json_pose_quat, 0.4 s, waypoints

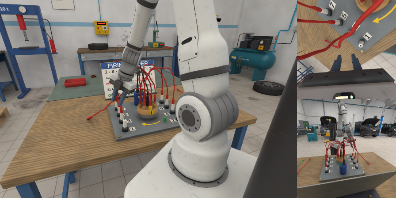R 484 -82 177, 34 16 -93, -92 -16 -36, 32. Base. Camera -31 344 475, 56 -72 -40, -79 -61 0
{"arm": {"position": [0.484, -0.082, 0.177], "rotation": [0.171, -0.757, 0.625, -0.081], "gripper": 0.032}, "base": [0.000, 0.000, 0.000]}

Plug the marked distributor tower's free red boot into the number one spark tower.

{"arm": {"position": [0.529, -0.047, 0.160], "rotation": [0.167, -0.592, 0.787, -0.050]}, "base": [0.000, 0.000, -0.001]}
